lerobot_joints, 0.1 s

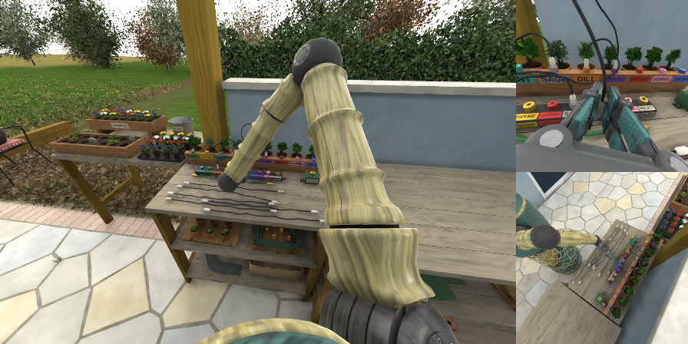R joints 132 28 13 118 46 83 160, 762 -456 115, 55 -78 -29, -83 -52 -18, 12. Torso joints 569. Base. Head -36 35. Camera 121 -51 615, 66 -48 -57, -59 -81 0
{"j1.pos": 132.4, "j2.pos": 27.7, "j3.pos": 13.3, "j4.pos": 118.0, "j5.pos": 46.0, "j6.pos": 82.7, "j7.pos": 160.3, "grip.pos": 11, "t1.pos": 569.4, "forward.pos": 0.0, "left.pos": 0.0, "turn_left.pos": 0.0, "pan.pos": -35.9, "tilt.pos": 35.0}

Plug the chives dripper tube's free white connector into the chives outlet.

{"j1.pos": 131.9, "j2.pos": 29.7, "j3.pos": 10.9, "j4.pos": 120.3, "j5.pos": 36.5, "j6.pos": 87.4, "j7.pos": 158.5, "grip.pos": 6, "t1.pos": 569.6, "forward.pos": -0.1, "left.pos": 0.0, "turn_left.pos": 0.0, "pan.pos": -35.8, "tilt.pos": 35.0}
